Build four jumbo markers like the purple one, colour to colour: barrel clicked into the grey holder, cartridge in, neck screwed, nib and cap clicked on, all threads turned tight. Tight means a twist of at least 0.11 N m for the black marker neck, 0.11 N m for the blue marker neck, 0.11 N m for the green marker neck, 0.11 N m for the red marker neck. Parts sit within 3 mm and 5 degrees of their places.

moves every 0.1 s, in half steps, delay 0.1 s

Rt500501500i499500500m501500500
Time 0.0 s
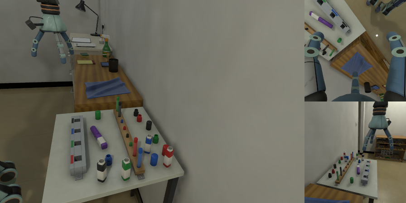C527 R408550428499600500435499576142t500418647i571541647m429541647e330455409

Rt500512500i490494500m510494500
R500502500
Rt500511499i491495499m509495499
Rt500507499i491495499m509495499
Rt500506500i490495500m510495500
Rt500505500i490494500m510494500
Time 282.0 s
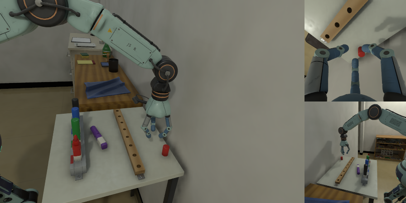C527 R516604385499600499579501561036t500474647i522513646m478513647e438507373

R544542503501512496500
R521532501500508497500
R507516501
R501506501
hold
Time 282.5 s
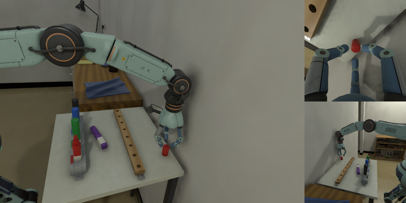C527 R527613386499600500585500552036t500474647i522513646m478513647e444527373

hold
R501520501
R501538501
R503538500
R503528500
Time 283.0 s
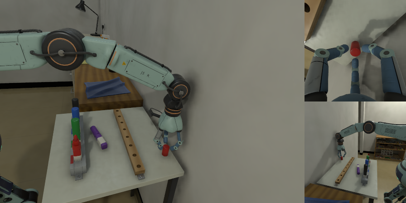C527 R527618386500600500585500552036t500474647i522513646m478513647e445529373

R500516500
hold
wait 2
Rt500505500i496498500m504497500
hold
Rt500505500i496498500m504498500
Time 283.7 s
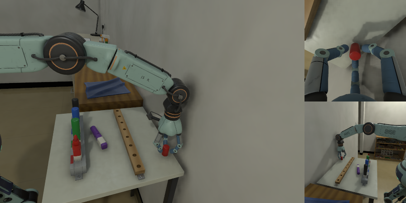C527 R527621386500600500585500552034t500475647i522513646m478512647e445532374

Rt500505500i496498500m505498500
Rt500505500i496498500m505498500
Rt500505500i496498500m505497500
Rt500505497i493496496m507495496
Rt500515491i481488488m520488487
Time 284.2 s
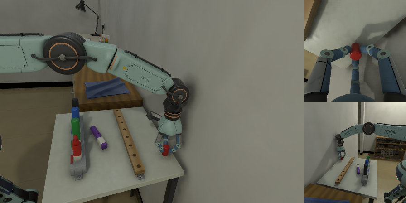C527 R527621386500600500585500552023t500482647i518510647m483510648e445532374

Rt500524485i470482478m530482477
Rt500527484i469482476m532482475
Rt500526485
R500498500t500525485m531482476
R500494500
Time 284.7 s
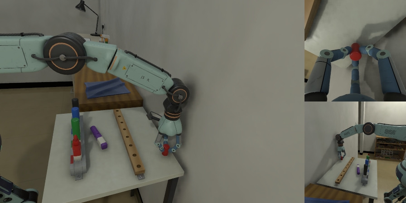C527 R527621386500600500585500552019t500483646i516509646m485509646e445532374

R496484499
R489472497
R467456491
R442446483
R419440475
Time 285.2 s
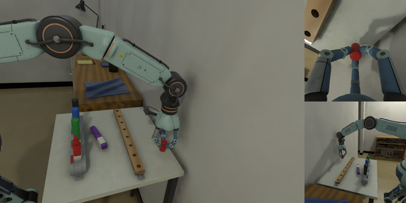C527 R522614385500600500585500552019t500483646i516509646m485509646e443521373

R402440470
R395446468
R395450468
R395452468
R392454468
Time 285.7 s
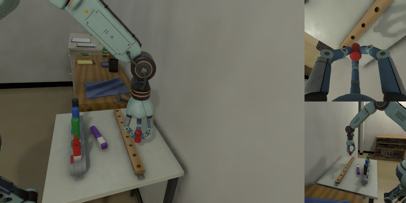C527 R495598377501600500585499552019t500483646i516509646m485509646e426487369

R390454467
R390456467
R390460467
R392462466
R402472470
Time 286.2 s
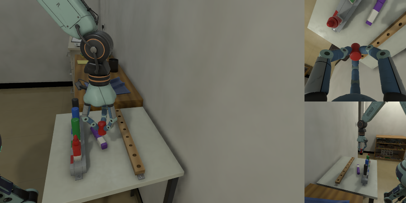C527 R464586368501600500585499552019t500483646i516509646m485509646e403466365

R416482475
R442498483
R466508489
R486508495
hold
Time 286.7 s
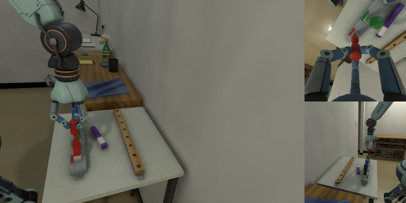C527 R447584363500600500585500552019t500483646i516509646m485509646e388458363

hold
R507508501499500510500
R514518500499500518500
R514524500499500521500
R510524498498500520500
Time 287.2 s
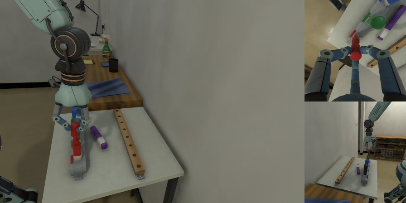C527 R448587363491600500585508552019t500483646i516509645m485509646e393460363

R504520498499500516500
R501516501500500508500
R501512501500500506500
R503506500500500506500
R499504499499500507500
